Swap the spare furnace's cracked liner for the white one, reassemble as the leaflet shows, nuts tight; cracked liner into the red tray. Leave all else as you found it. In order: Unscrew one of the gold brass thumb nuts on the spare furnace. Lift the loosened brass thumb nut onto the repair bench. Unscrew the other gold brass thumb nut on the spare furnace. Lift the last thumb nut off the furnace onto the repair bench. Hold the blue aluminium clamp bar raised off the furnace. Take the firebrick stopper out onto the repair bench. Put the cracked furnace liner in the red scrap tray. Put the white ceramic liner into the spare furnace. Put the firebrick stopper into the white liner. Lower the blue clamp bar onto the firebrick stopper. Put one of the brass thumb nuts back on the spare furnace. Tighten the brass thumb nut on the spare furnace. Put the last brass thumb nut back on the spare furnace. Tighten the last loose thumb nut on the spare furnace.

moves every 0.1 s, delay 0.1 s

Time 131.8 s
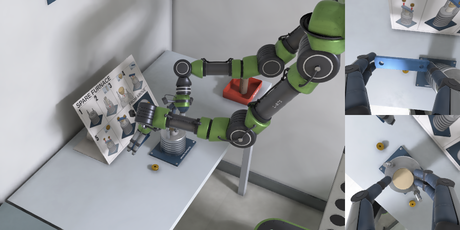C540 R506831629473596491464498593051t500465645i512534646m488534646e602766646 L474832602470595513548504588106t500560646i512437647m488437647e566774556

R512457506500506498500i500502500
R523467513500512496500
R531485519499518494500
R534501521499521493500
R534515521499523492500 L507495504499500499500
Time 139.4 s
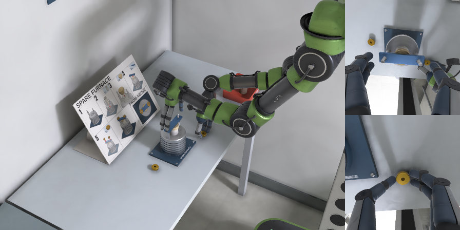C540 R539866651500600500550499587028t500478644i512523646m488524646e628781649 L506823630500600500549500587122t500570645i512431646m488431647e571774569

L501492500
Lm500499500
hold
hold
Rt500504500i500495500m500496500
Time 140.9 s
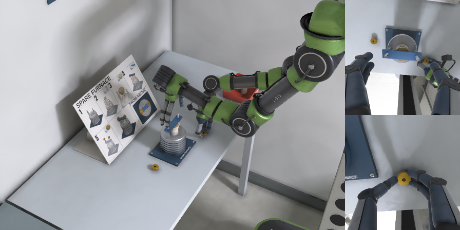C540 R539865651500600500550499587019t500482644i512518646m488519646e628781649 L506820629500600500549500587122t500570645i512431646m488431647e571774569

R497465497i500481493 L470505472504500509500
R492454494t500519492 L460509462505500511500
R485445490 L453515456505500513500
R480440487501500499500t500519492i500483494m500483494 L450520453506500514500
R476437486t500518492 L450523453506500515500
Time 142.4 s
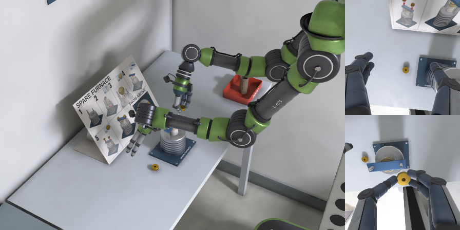C540 R514819637502600503550497587020t500482644i512518646m488519646e608771645 L474832602470595513548504588122t500570645i512431646m488431647e566774556

hold
hold
hold
hold
R501500501
R499501502 L501499500
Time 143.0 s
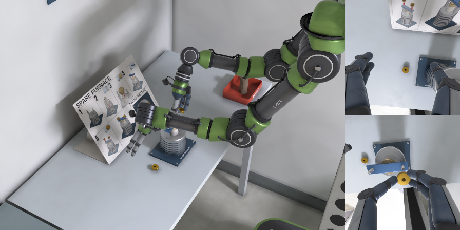C540 R513820636502600503550497587020t500482644i512518646m488519646e608771645 L474832602470595512548504588122t500570645i512431646m488431647e566774556

R497502503
R496502504
R496503504
R497503504t500516494m500484494
R497504504
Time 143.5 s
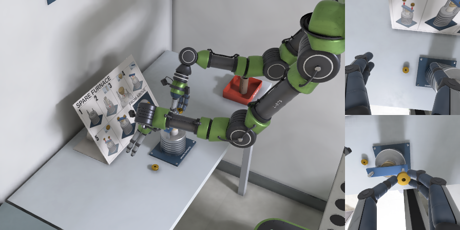C540 R512822638502600503550497587020t500482644i512518646m488519646e606769646 L474832602470595512548504588122t500570645i512431646m488431647e566774556

R498504503
R499506502
R500506501
R501507500t500516494i500485494m500485494
R502507500
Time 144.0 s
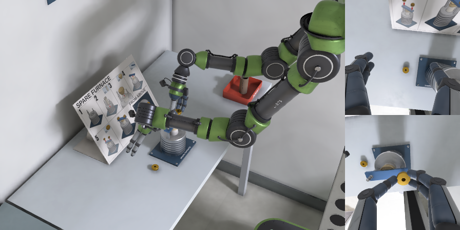C540 R511824638502600503550497587020t500482644i512518646m488519646e605769646 L474832602470595512548504588122t500570645i512431646m488431647e566774556

R502507500
R502507500
R501507500
R502507500
R501505500
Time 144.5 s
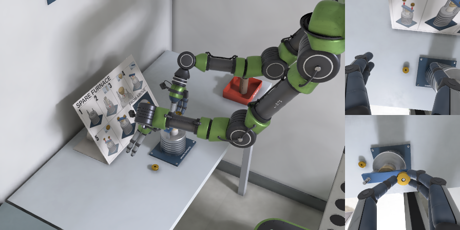C540 R511827638502600503550497587020t500482644i512518646m488519646e605769646 L474832602470595512548504588122t500570645i512431646m488431647e566774556

hold
R501503500
R501499500
hold
hold
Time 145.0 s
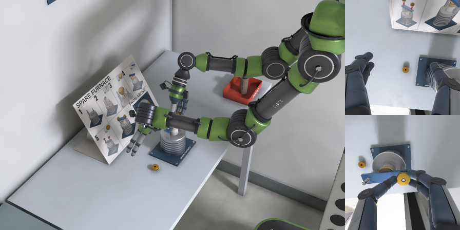C540 R511827638502600503550497587020t500481644i512518646m488519646e605769646 L474832602470595512548504588122t500570645i512431646m488431647e565774556

hold
R501500500
hold
Rt500511496i500490497m500490497 Lt500494500i500506500m500505500
Rt500503499i500498499m500497499 Lt500488500i500513500m500512500
Rt500499500i500501500m500501500 Lt500488500i500512500m500511500
Rt500498500i500502500m500502500 Lt500488500i500512500m500511500
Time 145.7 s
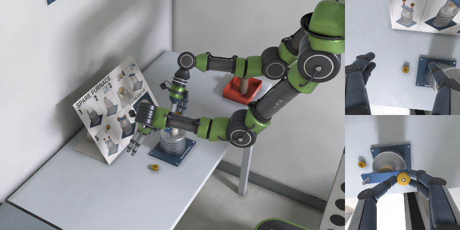C540 R511827638502600503550497587021t500481644i512519646m488520646e605769646 L474832602470595512548504588105t500561646i512440647m488439647e566774556

Rt500496500i500503500m500503500 Lt500488500i500512500m500511500
Rt500494500i500506500m500505500 Lt500488500i500512500m500511500
R502499501499500501500t500486501i500515500m500515500 Lt500488500i500512500m500511500
R503500502496500503500t500485501i500515500m500515500 Lt500488500i500512500m500511500
R503501503492500504500m500511500 Lt500488500i500512500m500511500
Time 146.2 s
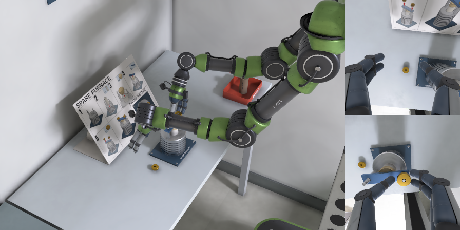C540 R511827638501600502550497587043t500470645i512529646m488530646e606769646 L474832602470595512548504588070t500543646i512457647m488455647e566774556

R504502504490500506500t500494500i500506500 Lt500488500i500512500m500512500
R504503504488500507500t500497500 Lt500495500i500505500m500512500
R504504504488500507500 Lt500495500i500505500m500505500
R503503505488500507500 Lt500499500i500501500
R503503504488500507500 Lt500489497i500508498m500507498
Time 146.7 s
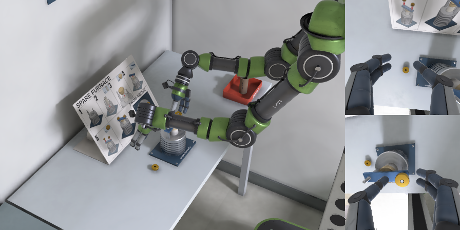C540 R511829639493599489549513586059t500461645i512538646m488537646e610772650 L474832602470595512548504588045t500531646i512469647m488469647e566774556

R504504504487500507500 Lt500498500i500501500m500502500
R504504504487500507500 Lt500501500i500501500m500502500
R503503508489500507500 Lt500504501i500499501
R500502520492500505500
R499501530
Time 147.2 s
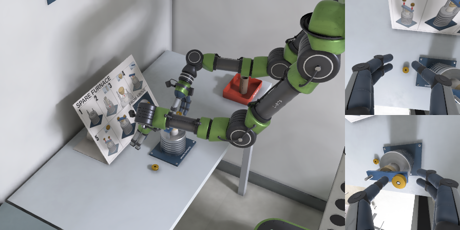C540 R512830641485595474547530583060t500461645i512538646m488537646e613773652 L474832602470595512548504588040t500529645i512472646m488472647e566774556

R502499535
R510500531
R520499520
R528499507t500505500
R530499491t500505500
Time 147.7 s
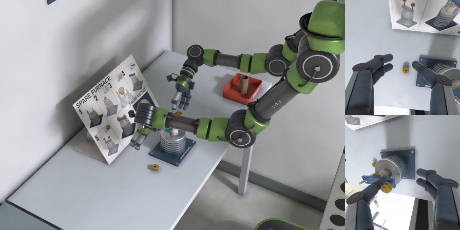C540 R513830652482594471547534581062t500459646i512538646m488537646e615774657 L473833602470595512548504588040t500529645i512472647m488472647e566774556

R528500477500498499500t500503500
R515501468
R499500469t500496500
R483501478t500492500
R473501491t500490501 L499502499500499499500
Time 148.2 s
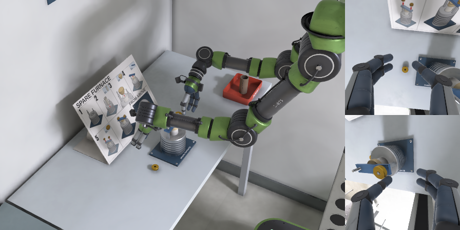C540 R521830646483594470547534582051t500469645i512538646m488537646e622777653 L475832602470595512548504588040t500529645i512472647m488472647e566774556

R471500508t500489501 L501504500500496498500
R474498523t500494500 L504506501500492497500
R490498530t500499500 L508509501500487495500
R505498528t500502500 L513511500500483493500
R520498518t500504500 L516512499500480492500
